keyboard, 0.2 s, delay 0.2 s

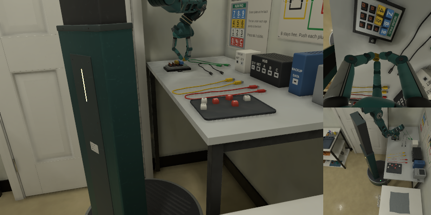R 103 192 1185, 4 100 3, 100 -4 -5, 15, tips 0 -16 152, 13 7 152, -15 9 152. Base. Camera 269, -2 36 93, 100 4 0

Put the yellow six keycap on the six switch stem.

> a7 f5 w16 x15
